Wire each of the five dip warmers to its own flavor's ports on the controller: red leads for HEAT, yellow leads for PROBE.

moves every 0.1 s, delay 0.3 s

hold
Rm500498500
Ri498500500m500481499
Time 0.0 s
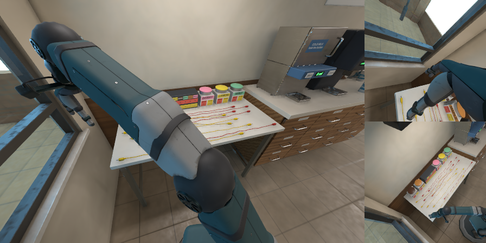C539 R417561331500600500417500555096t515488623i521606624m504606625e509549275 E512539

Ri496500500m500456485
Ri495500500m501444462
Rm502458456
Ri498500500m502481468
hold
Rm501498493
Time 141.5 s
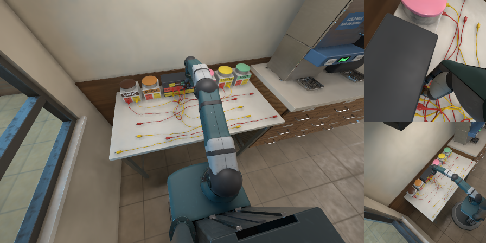C555 R505661448440578518578562493000t509539623i515560627m507545563e525586351 E488555

R499501498t500497500i500503500
Rt500496499i500505499
Rt502491500i499507499m500498503
Rt504492500i499505498m500497505
Rt504495500i500501499m500500506
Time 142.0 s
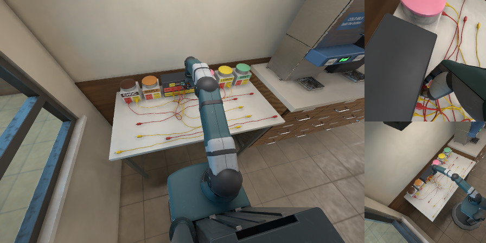C555 R505661447439577519578562493002t510536624i515562627m507545563e526583349 E488555

R501498499t503499501m500500504
R508488495501501500500i500498500m500500503
R512478487502500500500m500500502
R500479471505494500500t501500500m500500502
R481488456508488500500m500500502
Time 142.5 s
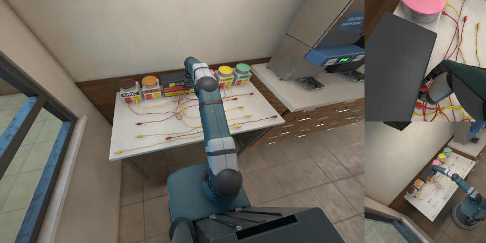C555 R505661446440577518578562493012t514528624i515567625m507543569e526583349 E488555

R468496449509484500500m499500502
R463501448509482499500m499500502
R462504450509481499500m500500502
R461504450509481499500m500501502
R460503450509481499500
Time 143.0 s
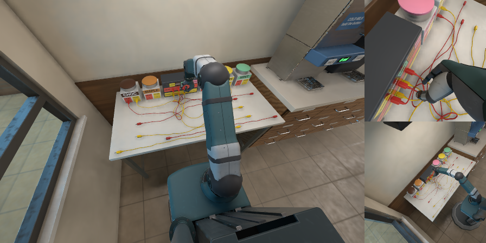C555 R500653430437575518577562512011t515528625i515566625m507543572e525559334 E488555

R459502450509481500500
R458502450509480500500
R457502451509480500500
R457502450510479500500
R457502450510479500500
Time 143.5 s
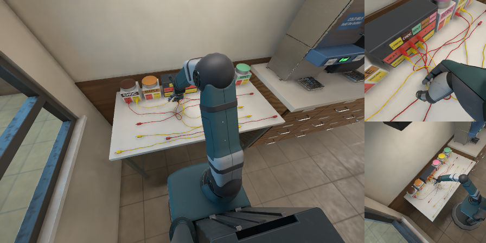C555 R480655402433574509567556549011t515528625i515566625m506543574e520545317 E488555

R456502450510479501500
R456502450510478501500
R456503449510478501500
R455503449511478502500
R456504449511478502500
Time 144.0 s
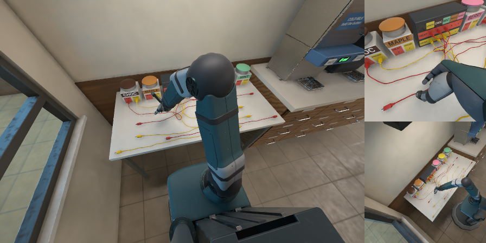C555 R458656376432573496542543580011t515528625i515566625m506543574e515539305 E488555

R456505449510478503500
R455506449510478503500
R456508449511478503500
R458514450511479504500
R462520455510482505500
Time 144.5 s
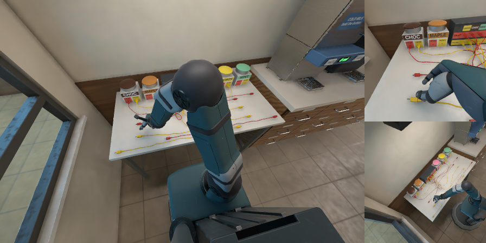C555 R436658350434574484505525597011t515528625i515566625m506543574e507539298 E488555

R474527469507488504500
R487530484504493502500
R494521493
R498509497500499501500
R500502499500500501500
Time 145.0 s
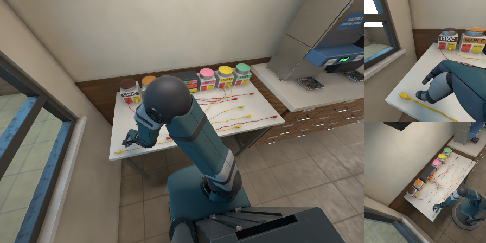C555 R418666327437574476471506595011t515528625i515566625m506543574e492547296 E488555

R500500500
hold
hold
hold
R490503496500498500500
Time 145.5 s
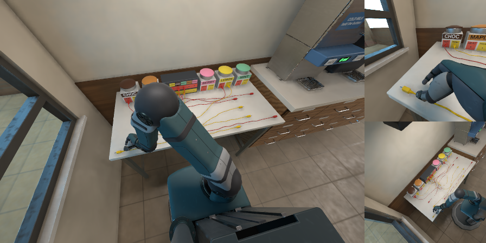C555 R416672325437574476468504595011t515528625i515566625m506543574e487551298 E488555

R479506492501496500500
R472509490501495500500
R473513490501495500500
R483515493
R493516497500499501500
R498510499
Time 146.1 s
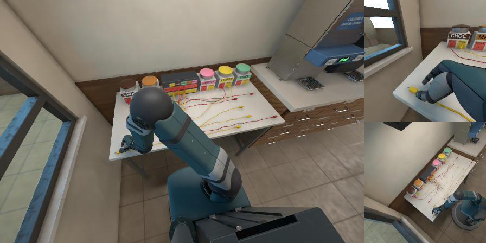C555 R409674323438574473464503593011t515528625i515566625m506543574e482554297 E488555

hold
hold
Rt500505500i500497501
hold
Rt500505500i500496500
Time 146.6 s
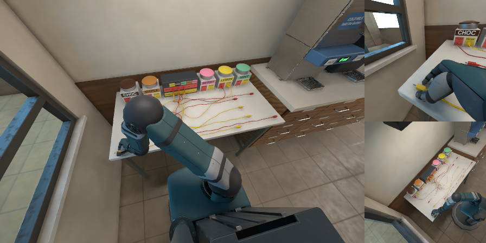C555 R404680321438573472461502592011t515528625i515565625m506543574e477560298 E488555

Rt500505500i501493500
Rt500505500
Rt499503500i500496500
Rt500509496i501490496m500500499
Rt502519493i503481492m500500497
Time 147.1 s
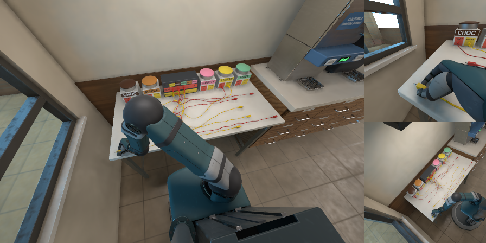C555 R404679321438573472461502592003t516534625i516561626m506544574e477560298 E488555

Rt503526489i505475488
Ri504476489m500500497
Rt502526489m500500497
Rm500500497
Rm500500497
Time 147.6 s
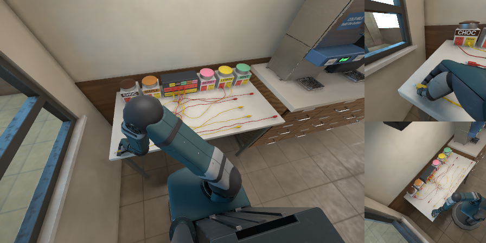C555 R404680321438573472461502592001t516535624i516558625m506544571e477560298 E488555

hold
Rm500500497
hold
R501494500
R501481501i504476489m500500497
R506470509498503500500t503522491i504479491
R514467522496508500500t503515495i502486495
